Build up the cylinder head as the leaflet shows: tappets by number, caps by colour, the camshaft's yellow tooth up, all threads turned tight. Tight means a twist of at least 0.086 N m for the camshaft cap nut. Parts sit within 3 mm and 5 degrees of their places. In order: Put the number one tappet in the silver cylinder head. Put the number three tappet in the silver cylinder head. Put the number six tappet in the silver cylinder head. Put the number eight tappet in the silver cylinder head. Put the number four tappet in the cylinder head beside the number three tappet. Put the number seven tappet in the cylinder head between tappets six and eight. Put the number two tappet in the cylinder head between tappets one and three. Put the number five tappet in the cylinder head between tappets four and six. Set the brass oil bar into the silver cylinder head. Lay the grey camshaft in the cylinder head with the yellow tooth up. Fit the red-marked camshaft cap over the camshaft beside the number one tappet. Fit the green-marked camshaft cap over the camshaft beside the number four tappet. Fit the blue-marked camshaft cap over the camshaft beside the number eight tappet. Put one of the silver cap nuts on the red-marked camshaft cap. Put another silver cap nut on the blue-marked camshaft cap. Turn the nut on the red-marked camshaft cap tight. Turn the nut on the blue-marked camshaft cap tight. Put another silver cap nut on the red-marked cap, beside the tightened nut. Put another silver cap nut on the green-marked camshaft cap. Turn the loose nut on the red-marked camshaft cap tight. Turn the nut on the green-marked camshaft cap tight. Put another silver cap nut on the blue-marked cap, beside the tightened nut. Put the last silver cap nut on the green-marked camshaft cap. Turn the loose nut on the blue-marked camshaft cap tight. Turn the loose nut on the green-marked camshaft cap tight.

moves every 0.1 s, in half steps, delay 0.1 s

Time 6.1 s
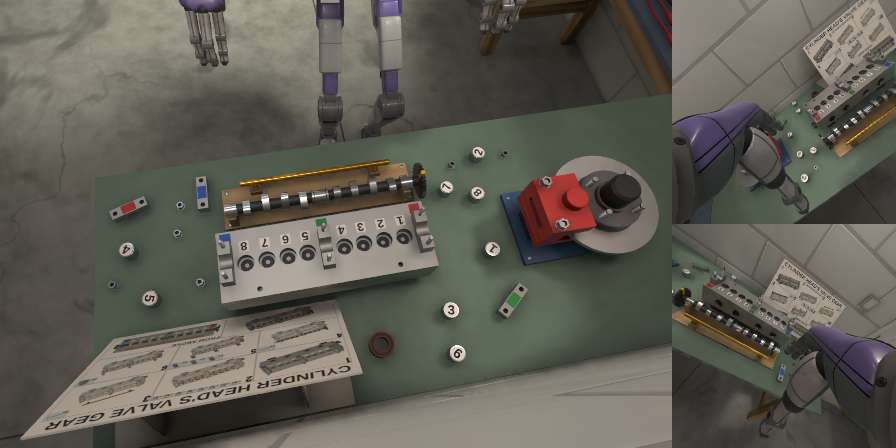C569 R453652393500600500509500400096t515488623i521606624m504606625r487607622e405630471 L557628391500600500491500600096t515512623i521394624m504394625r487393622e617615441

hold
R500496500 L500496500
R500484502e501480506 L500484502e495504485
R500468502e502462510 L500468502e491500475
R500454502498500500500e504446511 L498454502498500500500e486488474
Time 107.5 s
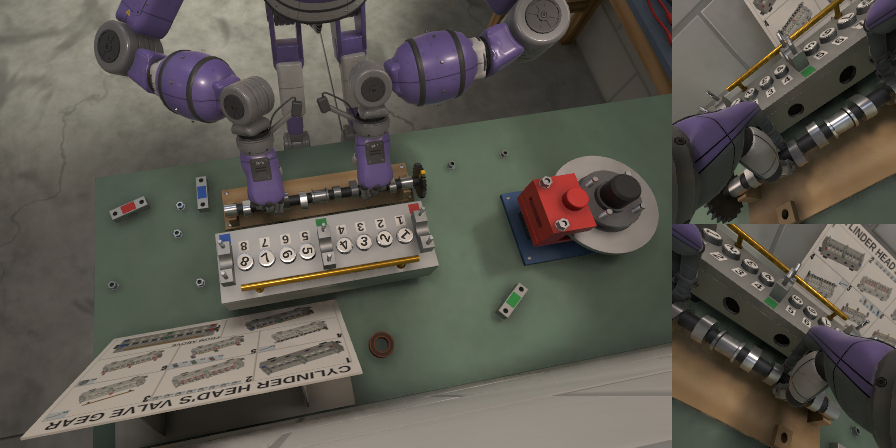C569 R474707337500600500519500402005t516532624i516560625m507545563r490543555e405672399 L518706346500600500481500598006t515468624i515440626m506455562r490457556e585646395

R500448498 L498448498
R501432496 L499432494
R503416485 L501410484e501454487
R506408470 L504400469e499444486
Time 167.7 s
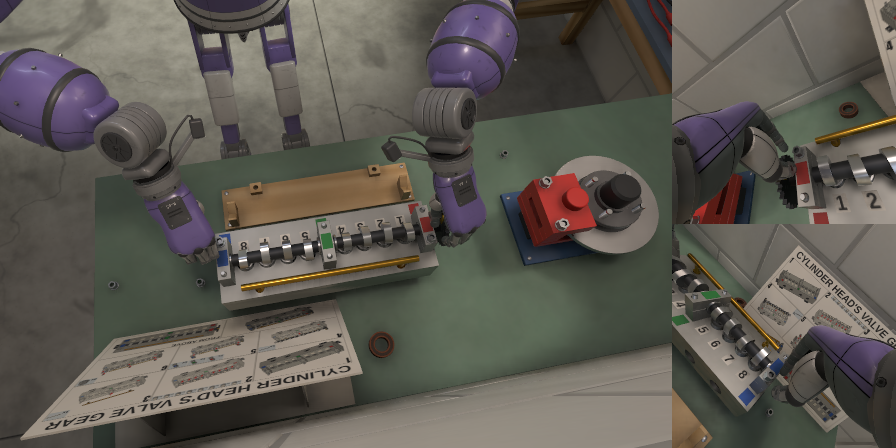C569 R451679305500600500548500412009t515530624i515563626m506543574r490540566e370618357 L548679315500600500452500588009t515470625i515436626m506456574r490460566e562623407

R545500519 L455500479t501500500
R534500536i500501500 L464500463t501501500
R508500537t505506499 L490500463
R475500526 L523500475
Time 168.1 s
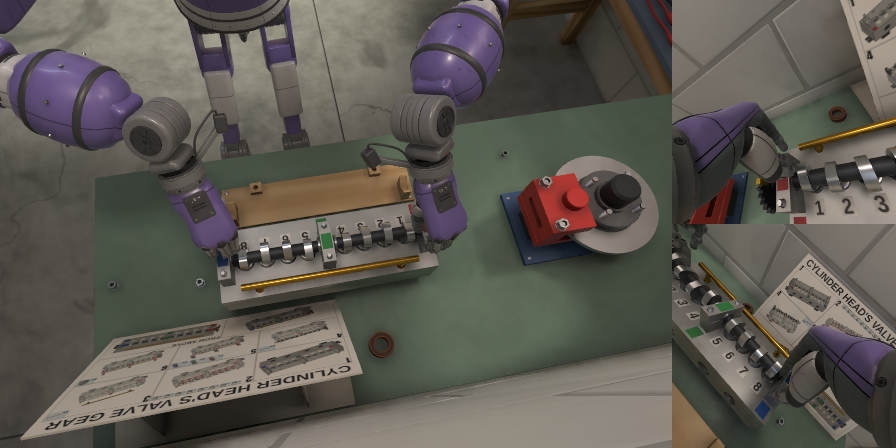C569 R459679309500600500548500412010t515529625i515563626m506543574r490540566e376619355 L541680310500600500452500588009t515470624i515436626m506456574r490460566e559624403

R456500503t500501500 L544500497
R453500479e466494513 L547500521e520492528
R464502463 L536500535
R483502457i499494499 L512498540t492494499
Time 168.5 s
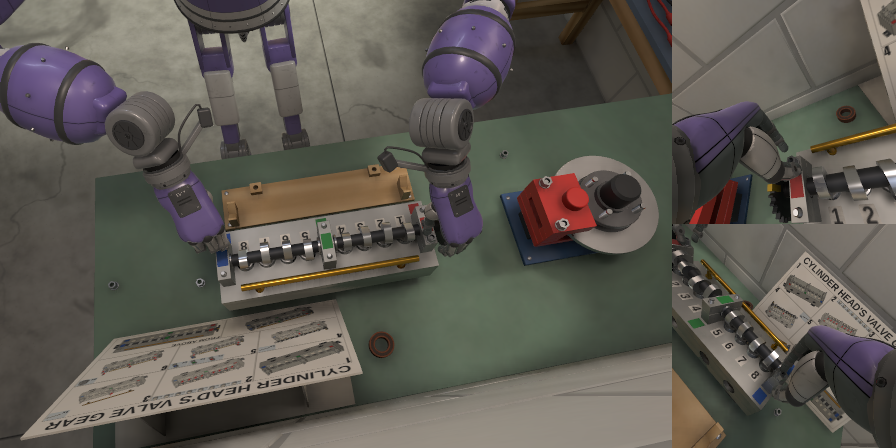C569 R452679309500600500548500412010t515530624i516568626m506543574r490540566e371619357 L549680311500600500452500588013t518474625i515436626m506456574r490460566e559624403

R521500475 L475500526t498497500
R546500496 L456502503t500499500
R547500519 L455502479
R534500536 L464500463
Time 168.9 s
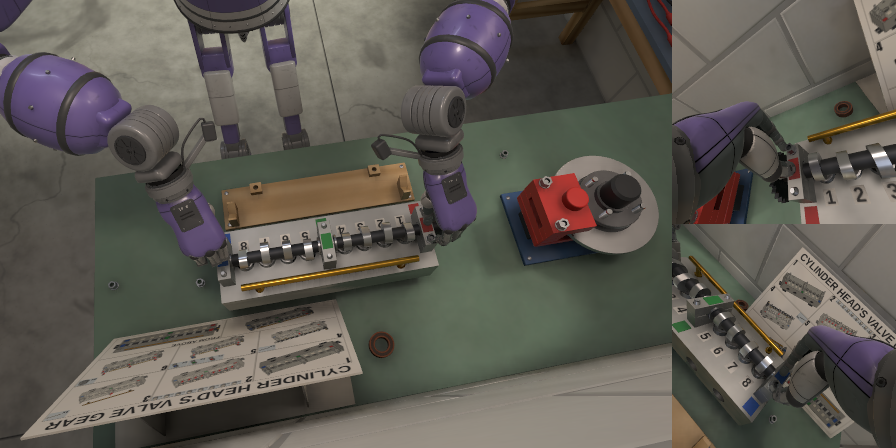C569 R456680306499600501548501412013t511525625i516564626m506543574r490540566e374619355 L545679315500600500451500587011t514469625i514432626m506456574r490460566e562623407

R508498527t505507499 L486500472
R476500501t501502500e477494509 L522500499
R469498488e477494509 L531500514
Re489496504 L520500510
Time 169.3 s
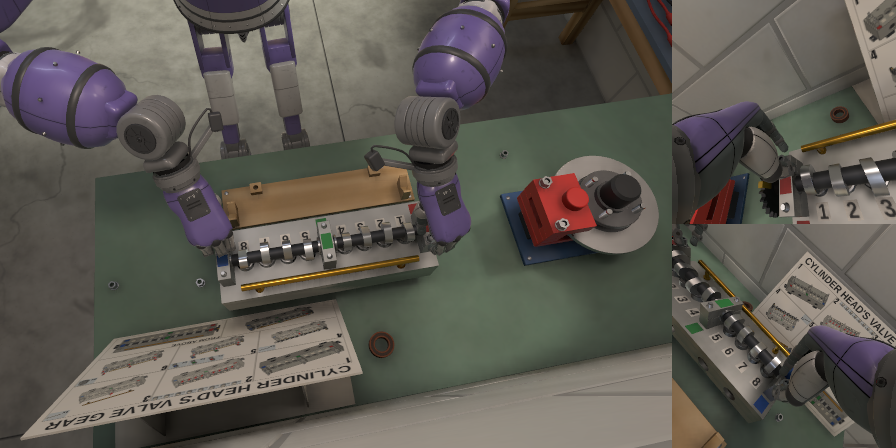C569 R456679309500600500548500412008t515531625i516564626m506543574r490540566e374619355 L544679311500600500452500588008t515470624i515436626m506456574r490460566e559624403

R495502497
hold
hold
R500500502500510500500 L500498500500492500500
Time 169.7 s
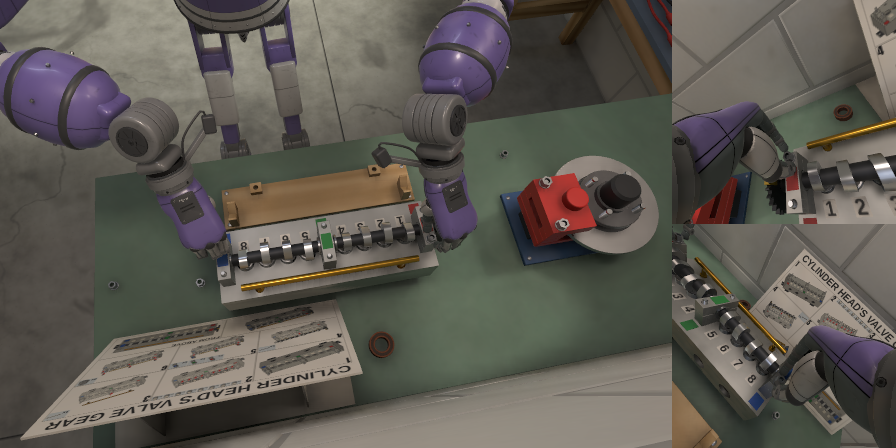C569 R455679308500600500548500412008t515530625i516564626m506543574r490540566e373618356 L545680312500600500452500588008t515470624i515436626m506456574r490460566e560624404

R500500500500522500500 L500500500500478500500
R502500500500532500500 L500500500500466500500
R502500500500534500500 L500502500500464500500
R500500500500534500500 L500500500500464500500e483494477
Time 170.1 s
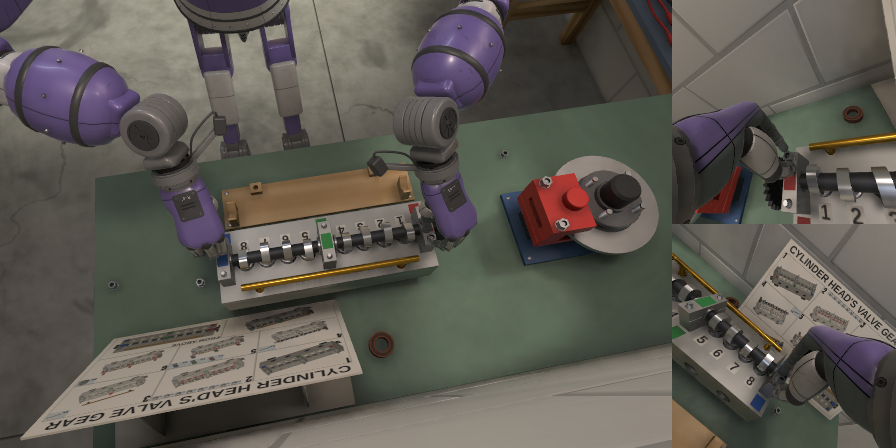C569 R455679308500600500533500406008t515530625i516564626m506543574r490540566e375619355 L545679312499600500438500579008t515470624i515436626m506456574r490460566e559624402

R500500500500534500500 L500500500500464500500
R500500500500536500500 L500498500500464498500
R500502500498534500500e529494492 L498502500502464500500
R500502500498534502500 L500500500500464500500
